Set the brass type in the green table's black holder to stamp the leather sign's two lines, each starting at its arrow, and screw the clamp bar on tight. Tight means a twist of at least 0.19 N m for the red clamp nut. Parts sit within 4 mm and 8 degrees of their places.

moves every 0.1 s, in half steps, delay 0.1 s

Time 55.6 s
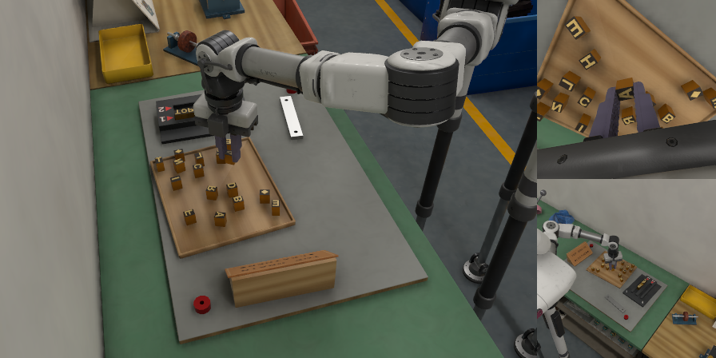C544 R473678450500600500596500473018e542601396

R487500584500402500500
R484500593500396500500
R483498597502392501500
R482500599502392501500
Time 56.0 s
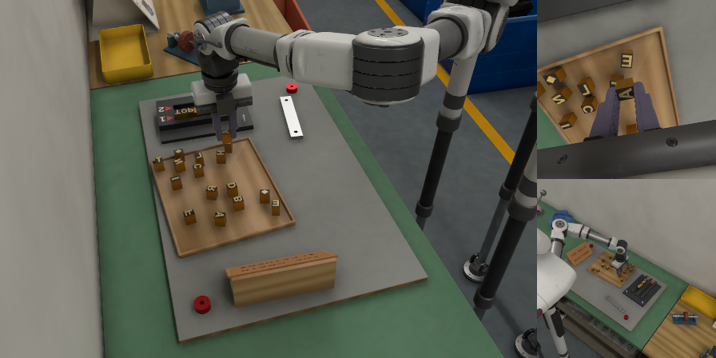C544 R470678468500600500590500544018e529598406

R485500598502392501500e441494562
R485500598501394498500
R485502589501396498500
R486504579500400500500
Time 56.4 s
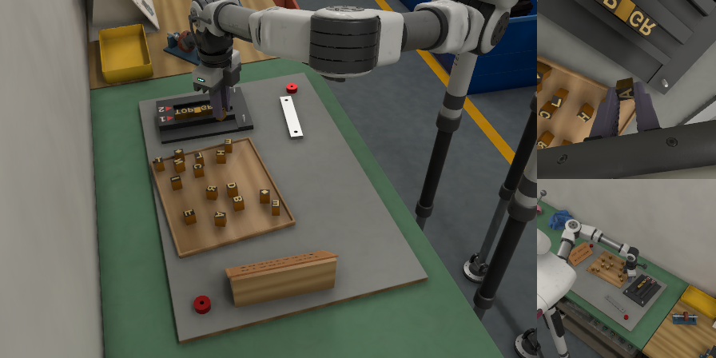C544 R467678489501600500532500595018e516596420

R491508560502420501500
R495508538502444501500
R497506518500470500500
R498502506500488500500
